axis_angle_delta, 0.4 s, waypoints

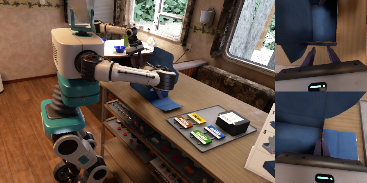R 540 -95 19, 57 5 -82, 9 -100 0, 2. L 500 160 124, 24 -15 -96, -96 -21 -20, 50. Base. Camera -179 -1020 628, 45 77 -45, 88 -46 11

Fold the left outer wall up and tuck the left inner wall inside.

right position: 0.1 -0.1 -1.1; rotation: -0.06 1.00 -0.01 0.9; gripper: 0.0
left position: 2.1 -5.1 1.3; rotation: 0.83 -0.47 0.31 15.3; gripper: 8.0
base: 0.0 0.0 0.0
